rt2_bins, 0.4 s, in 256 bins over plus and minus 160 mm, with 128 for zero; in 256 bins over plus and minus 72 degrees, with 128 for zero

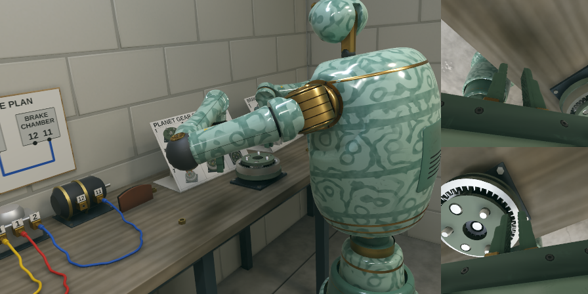R 495 -190 126, 0 -1 -100, -24 -97 1, 12. L 430 180 157, 1 -1 -100, 57 -82 1, 22. Base. Camera -351 1011 557, 65 -70 -28, -75 -66 -9

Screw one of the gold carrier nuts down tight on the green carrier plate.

0 130 52 122 128 128 149 227 128 128 128 128 128 128 203 128 128 128
